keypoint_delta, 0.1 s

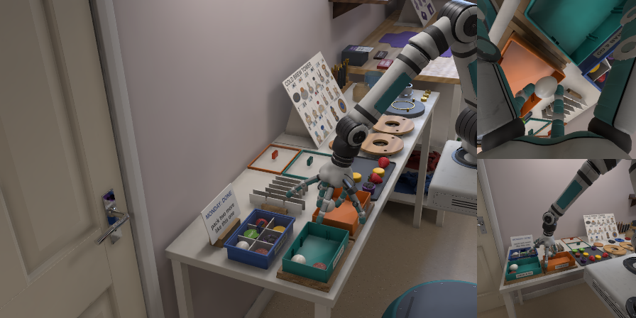R 208 891 1356, -27 96 -1, -76 -21 61, 157, tips 0 -119 127, 112 -36 129, 68 94 130, -10 24 155, -47 -15 147. Base. Camera 988, -3 47 88, 100 6 0

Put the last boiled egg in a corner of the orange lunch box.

R498513499496500502503502497t500500500i500500500m501501499r498498500l503502500 B500500500
